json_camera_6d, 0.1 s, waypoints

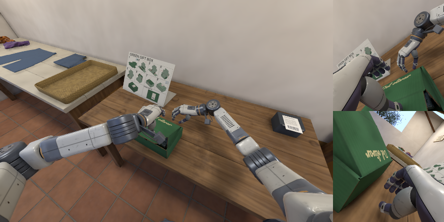R 65 55 775, -48 59 65, -85 -51 -17, 29, tips 15 25 124, 21 70 126, 4 69 126, -12 70 122, -27 72 109. L -38 52 561, 14 45 88, -40 84 -36, 78, tips 14 0 124, 21 -93 126, 4 -93 125, -13 -93 122, -27 -92 108. Base. Head -7 45. Camera 639, 0 -71 -70
{"right": {"position": [0.065, 0.055, 0.775], "rotation": [-0.233, 0.631, -0.740, -0.846, -0.506, -0.165], "gripper": 0.029, "thumb": [0.015, 0.025, 0.124], "index": [0.021, 0.070, 0.126], "middle": [0.004, 0.069, 0.126], "ring": [-0.012, 0.070, 0.122], "little": [-0.027, 0.072, 0.109]}, "left": {"position": [-0.038, 0.052, 0.561], "rotation": [0.906, 0.302, -0.298, -0.399, 0.843, -0.360], "gripper": 0.078, "thumb": [0.014, 0.000, 0.124], "index": [0.021, -0.093, 0.126], "middle": [0.004, -0.093, 0.125], "ring": [-0.013, -0.093, 0.122], "little": [-0.027, -0.092, 0.108]}, "base": [0.000, 0.000, 0.000], "head": [-0.125, 0.781]}

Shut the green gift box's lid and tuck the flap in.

{"right": {"position": [0.065, 0.055, 0.775], "rotation": [-0.246, 0.633, -0.734, -0.842, -0.515, -0.162], "gripper": 0.029, "thumb": [0.015, 0.025, 0.125], "index": [0.021, 0.069, 0.126], "middle": [0.004, 0.069, 0.126], "ring": [-0.013, 0.071, 0.122], "little": [-0.027, 0.073, 0.109]}, "left": {"position": [-0.047, 0.107, 0.589], "rotation": [0.906, 0.299, -0.301, -0.393, 0.858, -0.331], "gripper": 0.086, "thumb": [0.015, 0.005, 0.124], "index": [0.021, -0.095, 0.126], "middle": [0.004, -0.095, 0.125], "ring": [-0.013, -0.095, 0.122], "little": [-0.028, -0.097, 0.107]}, "base": [0.000, 0.000, 0.001], "head": [-0.124, 0.769]}
